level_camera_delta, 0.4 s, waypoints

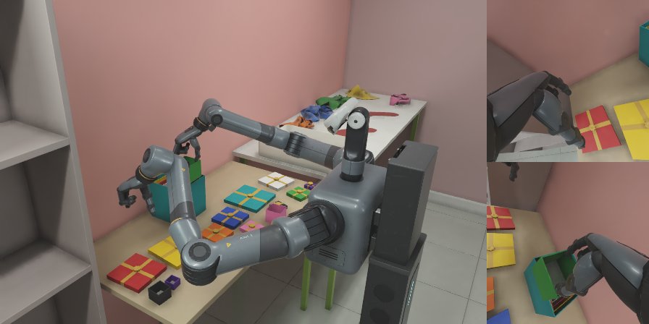R -216 683 1514, 0 100 -1, -99 0 -10, 40, tips 16 9 124, 27 86 125, 6 44 75, -13 40 67. L -340 705 1186, 0 100 0, 94 0 -34, 62, tips 14 14 121, 27 -85 126, 6 -44 75, -13 -40 67. Base. Camera 1698, 0 42 91, 100 -1 0

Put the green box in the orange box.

R453552538500502501508t499494500i500506500m500500500r500500500 L500500500500500500501t500500500i500500500m500500500r500500501 B500500500
